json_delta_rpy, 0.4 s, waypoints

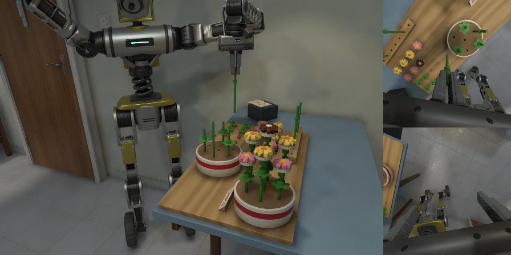R 401 -268 552, 0 0 -100, 0 -100 0, 110. L 435 314 363, 0 0 -100, -10 -99 0, 7. Base. Camera 1354 -16 572, -90 16 -40, 19 98 -4

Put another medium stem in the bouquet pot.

{"right": {"position": {"x": 0.1, "y": 0.0, "z": -0.1}}, "left": {"position": {"x": 5.6, "y": -85.0, "z": -32.2}, "rotation": {"roll": -0.2, "pitch": 0.1, "yaw": 0.0}, "grip": 0.04}}
